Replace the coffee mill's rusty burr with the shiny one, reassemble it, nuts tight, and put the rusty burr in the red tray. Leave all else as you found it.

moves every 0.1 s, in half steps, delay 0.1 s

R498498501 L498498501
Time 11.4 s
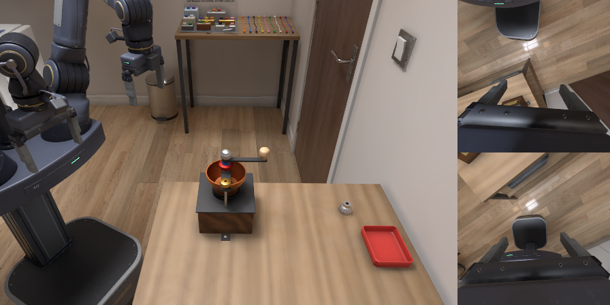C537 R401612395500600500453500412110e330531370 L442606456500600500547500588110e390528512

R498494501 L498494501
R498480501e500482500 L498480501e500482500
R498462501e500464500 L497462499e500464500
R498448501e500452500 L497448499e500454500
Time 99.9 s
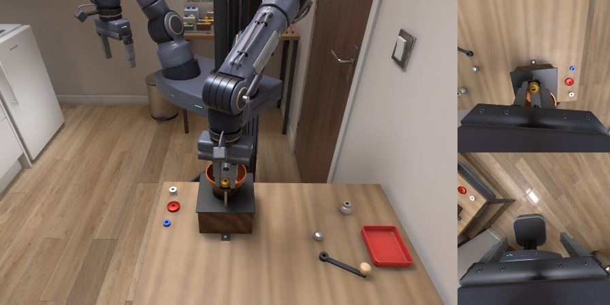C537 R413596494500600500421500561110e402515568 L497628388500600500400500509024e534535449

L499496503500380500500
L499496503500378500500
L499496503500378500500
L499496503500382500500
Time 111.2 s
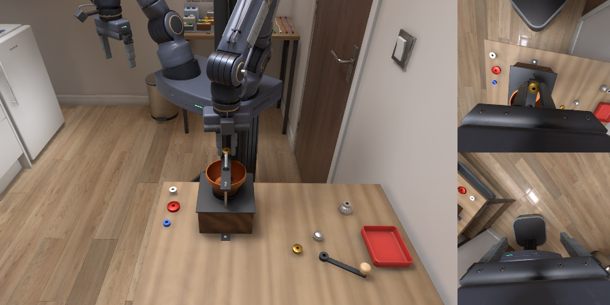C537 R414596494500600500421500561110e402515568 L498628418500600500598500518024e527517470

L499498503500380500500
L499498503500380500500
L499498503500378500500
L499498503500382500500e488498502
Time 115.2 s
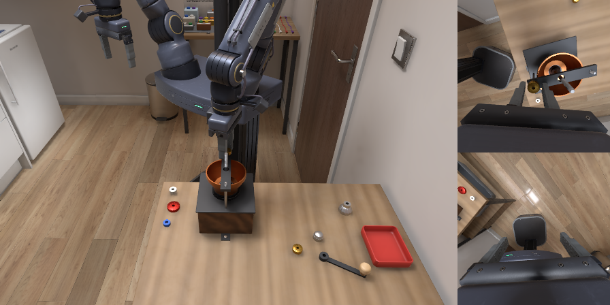C537 R413596494500600500421500561110e402515568 L497628418500600500456500410034e532519468

L500498504500620500500
L500498504500622500500
L501500502501622502500e521510493
L501498502501616502500
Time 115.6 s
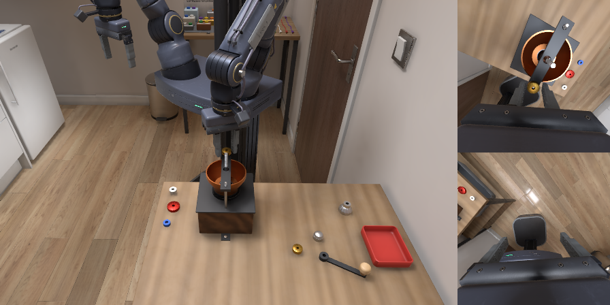C537 R413596494500600500421500561110e402515568 L497628418500600500403501475034e535520467

L501498502500596500500
L499498503498574501500
L499500503500560500500
L501500502500556500481e518510492
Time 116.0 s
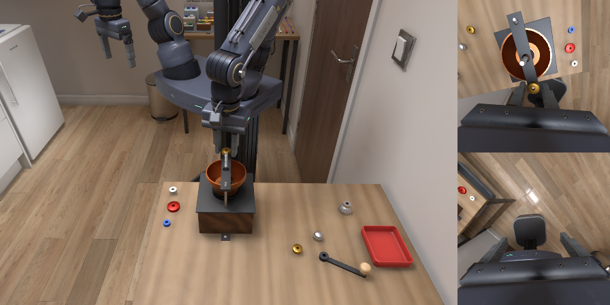C537 R413596494500600500421500561110e402515568 L498628418500600500408500538034e538522466

L501498502500538500500e523512492
L502498503500516500500
L499498503
hold
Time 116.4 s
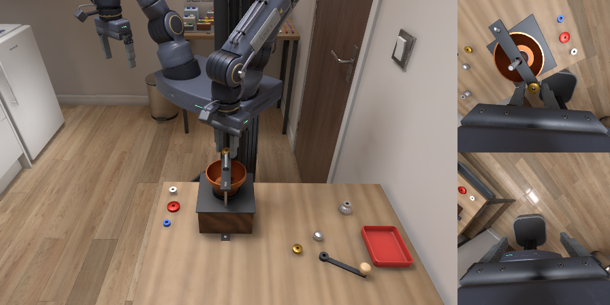C537 R414596494500600500421500561110e402515568 L498628418500600500418500558034e541524465

hold
hold
hold
L499498503498452501500
L499498503498404501500
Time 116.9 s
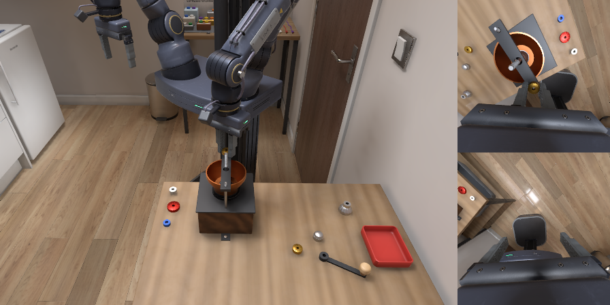C537 R414596494500600500421500561110e402515568 L498628418501600501417500556023e541524465

L499498503500380500500
L499498503500380500500
L499498503500380500500
L499498503500380500500
